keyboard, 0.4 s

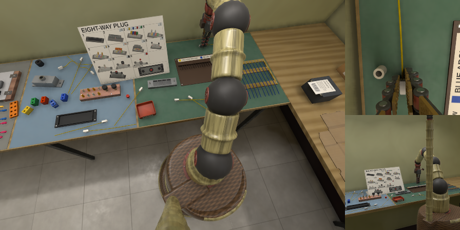R 204 712 849, -1 100 5, 24 5 -97, 9. Base. Camera 737, 0 91 42, 100 0 0

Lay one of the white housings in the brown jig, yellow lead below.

> d6 r69 w1 e2 x2
